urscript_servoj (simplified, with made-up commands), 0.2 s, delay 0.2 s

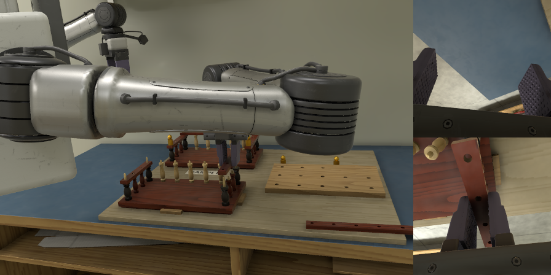R joints 81 35 -86 122 84 -93 41, 412 -99 113, 0 0 -100, 71 -70 0, 17. L joints 153 85 -127 129 110 -106 46, 321 404 293, 0 0 -100, 0 -100 0, 94. Torso joints 262. Base. Camera 24 -777 379, 43 86 -26, 88 -46 -8
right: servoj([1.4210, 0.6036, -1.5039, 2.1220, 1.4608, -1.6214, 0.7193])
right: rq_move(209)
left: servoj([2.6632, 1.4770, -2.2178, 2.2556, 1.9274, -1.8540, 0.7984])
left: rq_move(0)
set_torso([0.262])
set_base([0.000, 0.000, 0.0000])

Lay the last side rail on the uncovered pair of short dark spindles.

right: servoj([1.4009, 0.6035, -1.5166, 2.1175, 1.4339, -1.6091, 0.7149])
right: rq_move(255)
set_base([0.000, 0.000, -0.0006])
